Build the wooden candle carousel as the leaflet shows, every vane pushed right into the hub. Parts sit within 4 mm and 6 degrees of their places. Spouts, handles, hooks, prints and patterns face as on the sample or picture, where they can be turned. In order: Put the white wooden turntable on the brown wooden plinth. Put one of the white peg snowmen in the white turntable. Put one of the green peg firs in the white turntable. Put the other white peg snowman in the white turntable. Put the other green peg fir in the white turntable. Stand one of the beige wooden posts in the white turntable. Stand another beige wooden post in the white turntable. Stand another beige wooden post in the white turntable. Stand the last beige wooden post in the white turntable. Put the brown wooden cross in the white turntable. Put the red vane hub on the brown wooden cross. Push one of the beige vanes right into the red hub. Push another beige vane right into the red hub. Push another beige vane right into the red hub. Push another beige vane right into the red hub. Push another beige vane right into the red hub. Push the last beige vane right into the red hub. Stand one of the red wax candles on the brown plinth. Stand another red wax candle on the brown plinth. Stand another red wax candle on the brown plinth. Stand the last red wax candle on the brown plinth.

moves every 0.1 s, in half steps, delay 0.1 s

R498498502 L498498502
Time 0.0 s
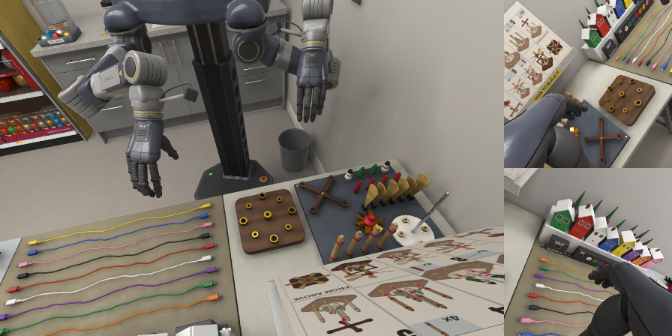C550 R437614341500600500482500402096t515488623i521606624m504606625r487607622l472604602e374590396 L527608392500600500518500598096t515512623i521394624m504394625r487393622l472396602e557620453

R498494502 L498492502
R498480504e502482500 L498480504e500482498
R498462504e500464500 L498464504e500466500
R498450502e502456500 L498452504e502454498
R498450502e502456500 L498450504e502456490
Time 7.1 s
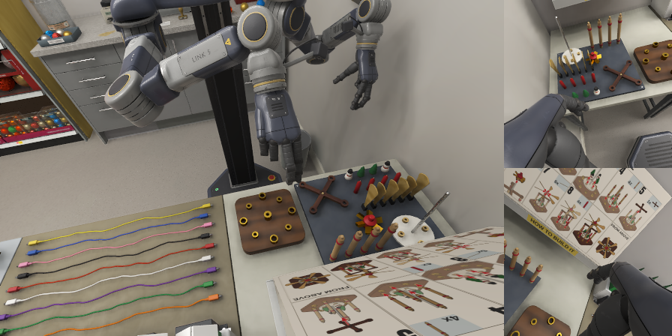C550 R509598334500600500519500402096t515488623i524605624m506606625r490540566l479539560e430574361 L566627426453587513462467586096t515512623i524395624m506394625r490460566l479461560e553620498

L452558508503488528500e438530508
L446556500503488528500e438530502
L442552494501488528500e436530498
L438546486497490528500e436530492
L435540478495490526500
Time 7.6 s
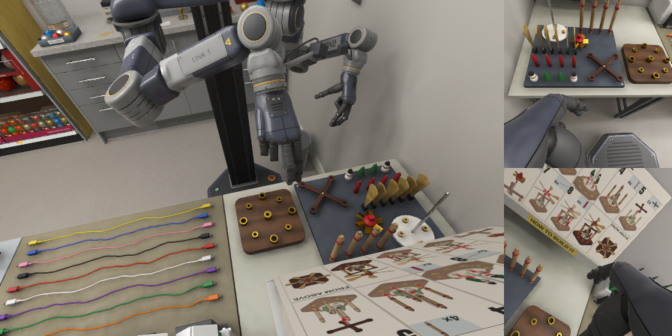C550 R509598334500600500519500402096t515488623i524605624m506606625r490540566l479539560e430573361 L552640426432573508463457582096t515512623i524395624m506394625r490460566l479461560e539627499

L435532468495490526500
L435522458493492524500e443528470
L436514452489494522500e443528462
L440506444487494520500e447528456
L444496438485496519500e454528451
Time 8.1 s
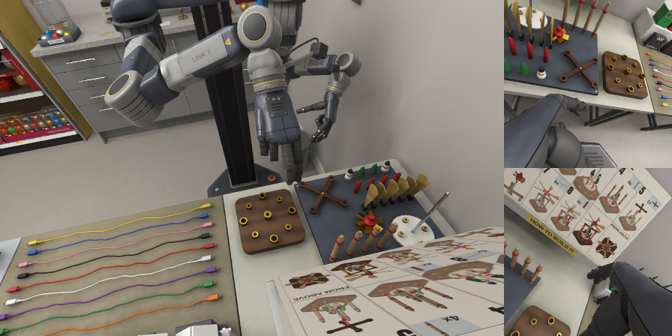C550 R509598334500600500519500402096t515488623i524605624m506606625r490540566l479539560e430573361 L533647412415553496468455583096t515512623i524395624m506394625r490460566l479461560e519636490

L450486432482498515500e462526445
L458478427482498513500e470524441
L464470425480498509500e476520439
L472464425480498505500e482518437
L480456427480498501500e492516434
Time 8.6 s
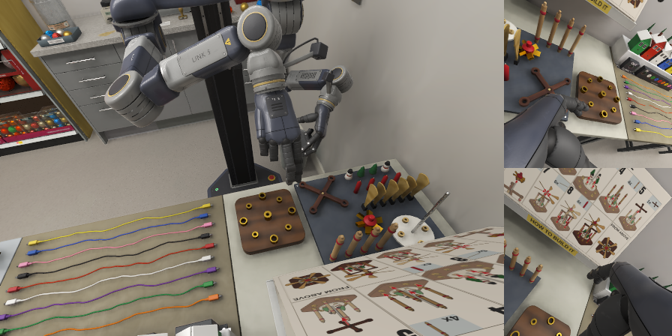C550 R509597334500600500519500402096t515488623i524605624m506606625r490540566l479539560e430573361 L522641394411543487471466589096t515512623i524395624m506394625r490460566l479461560e512641477

L486452430480500497500e504514436
L492450434480500495500e514512438
L498448438482500491500e522508439
L504448442484498487500e530504443
L508448448483498485500e536502449
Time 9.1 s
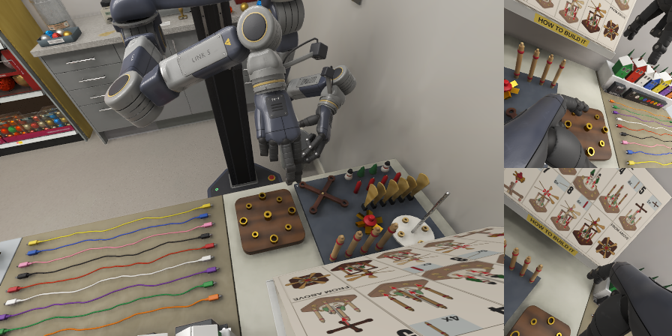C550 R509597334500600500519500402096t515488623i524605624m506606625r490540566l479539560e430574361 L520628374413545480469483594096t515512623i524395624m506394625r490460566l479461560e514645460

L515452456485498482500e545500455
L515458462487500480500e551496460
L519464467491498476500e555494468
L521468471493498474500e557490474
L521474477495498474500e559488482
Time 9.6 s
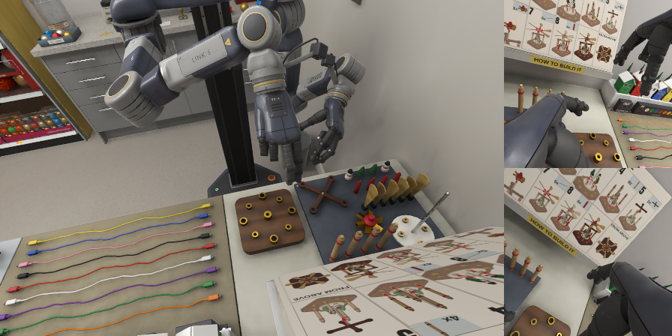C550 R509597334500600500519500402096t515488623i524605624m506606625r490540566l479539560e430573361 L527617362425560473467501594096t515512623i524395624m506394625r490460566l479461560e530644447

L523482481497496474500e560486490
L526490487499496474500e562486496
L528496493501496474500e560482502
L530504495503496474500e558480508
L530510499507496474500e556478512
